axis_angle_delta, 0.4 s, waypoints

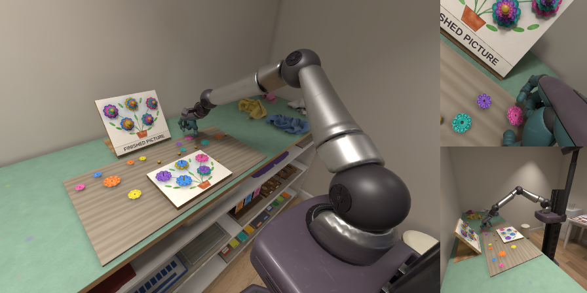R 746 48 57, 0 -1 -100, 95 30 -1, 29, tips 16 16 107, 16 78 108, 6 43 74, -10 40 66, -22 40 59. Base. Camera -3 366 542, 69 -47 -56, -51 -86 9

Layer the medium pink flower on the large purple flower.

position: 3.5 -2.3 -0.8; rotation: 0.12 -0.01 0.99 4.6; gripper: 3.0; thumb: -0.1 0.0 0.0; index: 0.0 0.0 0.0; middle: 0.0 0.0 0.0; ring: 0.0 0.0 0.0; little: 0.0 0.0 0.0
base: 0.0 0.1 0.0
